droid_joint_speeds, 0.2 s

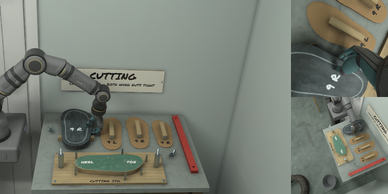R joints -4 38 0 87 5 65 23, 465 70 32, -68 28 -68, 63 -25 -74, 9, tips 13 27 103, 18 49 104, 6 48 105. Torso joints 501. Base. Camera 442 -1552 1095, 15 87 -48, 99 -12 9

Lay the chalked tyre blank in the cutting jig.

[0.14, 0.34, 0.07, -0.60, 0.16, 0.80, -0.10, 1.00, 0.000, 0.000, 0.000, 0.000, 0.000, 0.000, 0.000, 0.000, 0.000, 0.000, 0.000, 0.000, 0.00]
